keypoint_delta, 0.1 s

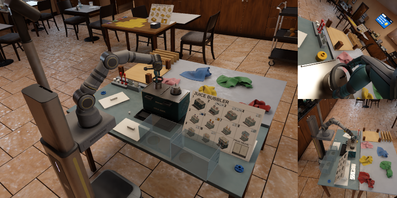R 8 762 1402, 0 100 0, 12 0 99, 73, tips 13 -4 104, 17 83 106, 3 82 105. Base. Camera 1005, -4 55 83, 100 7 0

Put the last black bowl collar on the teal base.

R499506499502501515498501486t500510501i500496501m501493500 B500500500
